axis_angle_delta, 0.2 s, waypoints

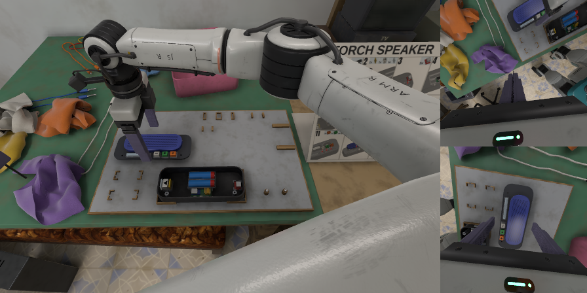R 533 27 63, 0 0 -100, 94 -33 0, 106. L 435 245 228, 0 0 -100, -63 -78 0, 2. Base. Head -21 54. Camera 138 -26 513, 55 -21 -81, -35 -94 0

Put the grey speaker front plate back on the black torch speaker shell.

right position: 0.1 0.0 -0.9; rotation: 0.00 0.00 -1.00 0.5
left gripper: 0.0
base: 0.0 0.0 0.0
head: -0.1 0.0
